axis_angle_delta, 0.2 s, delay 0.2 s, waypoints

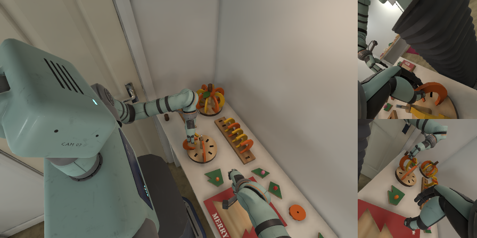R 358 -66 152, 0 0 -100, 34 94 0, 42, tips 13 12 105, 18 66 105, 3 67 105. L 304 209 130, -1 0 -100, 29 96 -1, 4, tips 12 -32 104, 20 -49 105, 5 -49 105. Base. Camera 132 -233 936, 17 57 -80, 91 -41 -10

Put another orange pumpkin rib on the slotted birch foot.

right position: 0.0 0.0 0.0; rotation: 0.66 0.49 -0.57 0.8; gripper: 4.2; thumb: 0.0 0.0 0.0; middle: 0.0 0.0 0.0
left position: 0.1 0.2 -0.4; rotation: -0.62 0.30 -0.72 1.8; gripper: 0.0; thumb: 0.1 -1.1 -0.4; index: -0.1 0.6 -0.2; middle: 0.0 0.5 -0.2
base: 0.0 0.0 0.0
